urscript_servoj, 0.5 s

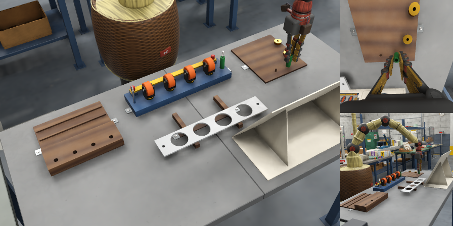R joints -20 33 28 70 0 48 34, 669 229 57, -1 -1 -100, 25 97 -1, 16. Torso joints 255. Camera 1237 -832 992, -53 43 -73, 67 74 -5
servoj([-0.3449, 0.5786, 0.4927, 1.2300, -0.0055, 0.8427, 0.5971])
rq_move(224)
set_torso([0.255])

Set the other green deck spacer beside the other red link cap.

servoj([-0.3124, 0.4682, 0.4867, 1.3017, -0.0052, 0.8869, 0.5642])
rq_move(237)
